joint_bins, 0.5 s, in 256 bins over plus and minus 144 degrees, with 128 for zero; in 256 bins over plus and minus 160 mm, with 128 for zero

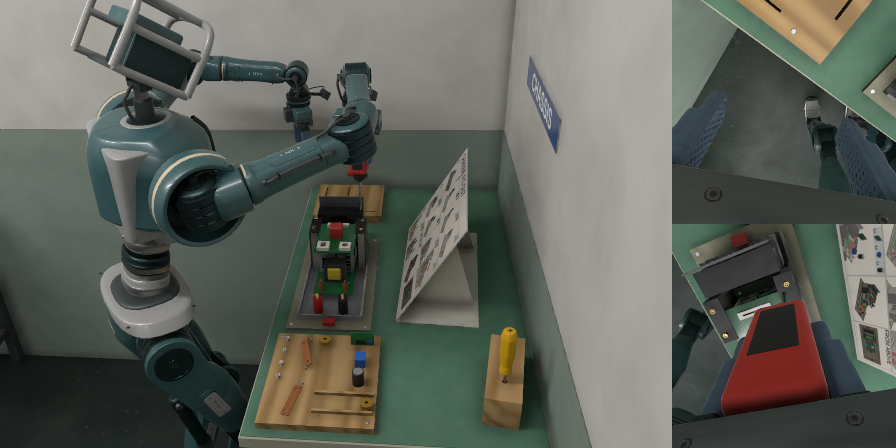R joints 103 12 -93 72 -79 93 14, 519 -20 293, 2 2 -100, 72 -69 0, 42. L joints 102 49 -105 84 -82 84 -160, 524 298 214, 0 0 -100, -24 -97 0, 84. Torso joints 451. Base. Camera -264 -1294 995, 42 75 -51, 86 -51 -4

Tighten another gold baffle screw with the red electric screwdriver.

129 127 129 134 129 128 136 74 128 128 128 128 128 128 128 195 128 128 128 128
